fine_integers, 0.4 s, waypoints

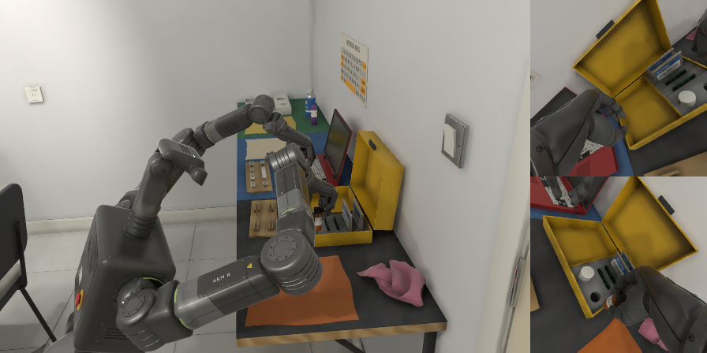R 621 -28 99, 0 0 -100, 97 25 0, 17, tips 14 28 124, 24 59 126, 7 60 125, -10 42 56, -22 42 51. L 676 199 144, 4 -1 -100, -95 32 -4, 14, tips 15 -33 124, 24 -61 125, 6 -62 125, -10 -40 66, -21 -39 60. Base. Camera 140 -999 713, 30 86 -41, 94 -35 -5
62118,-2791,9867,19270,24773,-14,1688,1433,2767,12449,2420,5898,12596,659,6011,12521,-963,4201,5618,-2189,4193,5071,67579,19906,14398,-18168,25304,-464,1381,1487,-3260,12416,2366,-6125,12548,593,-6157,12514,-976,-4010,6614,-2099,-3886,5972,0,0,0

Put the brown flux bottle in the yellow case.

62397,-332,8667,18978,25068,66,286,1733,4067,12150,2220,5144,12317,633,5541,12326,-972,4218,5608,-2160,4195,5059,67619,19847,14376,-18165,25298,-449,1381,1479,-3268,12417,2369,-6249,12550,593,-6164,12512,-984,-4043,6560,-2179,-3982,5862,-35,-39,-2
